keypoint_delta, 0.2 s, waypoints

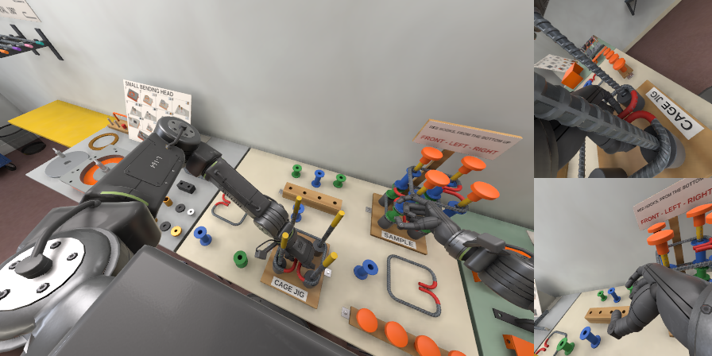R 323 401 223, -80 41 44, 48 0 88, 27, tips 13 12 91, 13 68 92, 5 36 62, -8 34 56, -18 32 50. L 93 585 143, 1 100 -4, -90 3 43, 13, tips 14 -21 90, 14 -57 92, 5 -38 53, -8 -36 47, -18 -35 43. Base. Camera 643, 0 78 63, 100 0 0

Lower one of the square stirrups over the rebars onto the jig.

R500500500502500504498500496t500503499i500497499m500500500r500500500l500500500 L500500500491500505509500496t499507501i499493499m500502506r500501504l500501503 B500500500
